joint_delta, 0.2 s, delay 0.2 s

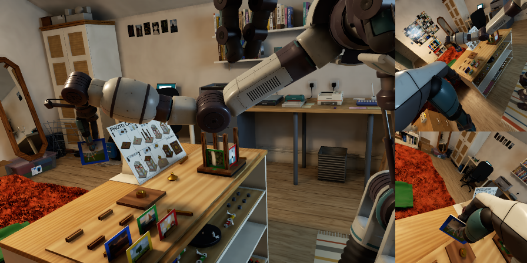R joints 64 7 -25 60 -13 -108 77, 879 -244 262, -3 -1 -100, 30 -95 0, 0, tips 21 48 153, 33 66 154, 9 65 154. L joints 90 127 -56 135 132 -72 -32, 247 454 572, 0 0 -100, -71 70 0, 119, tips 22 14 152, 30 -130 154, 6 -130 154. Torso joints 558. Base. Camera 294 758 568, 17 -95 -25, -98 -16 -8

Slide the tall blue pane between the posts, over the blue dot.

R541506547447450426565500t502520492i498490496m499490495 B500500500
